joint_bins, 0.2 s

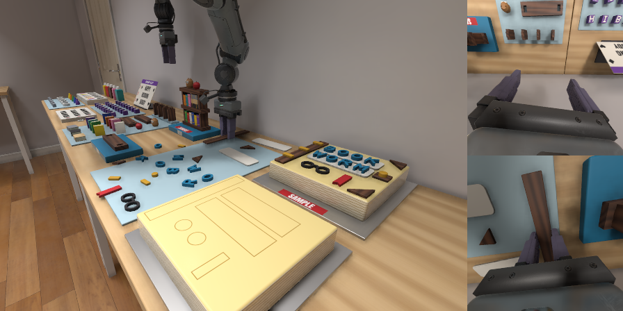R joints 61 13 -97 63 -64 -19 126, 478 -82 25, 0 0 -100, -20 98 0, 28. L joints -48 129 19 110 -49 12 138, 429 405 267, 0 0 -100, 0 100 0, 94. Torso joints 771. Base. Camera 89 -811 287, 45 80 -39, 87 -50 -1

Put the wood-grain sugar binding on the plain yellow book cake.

134 140 125 151 124 127 139 67 128 128 128 128 128 128 128 255 128 128 128 128
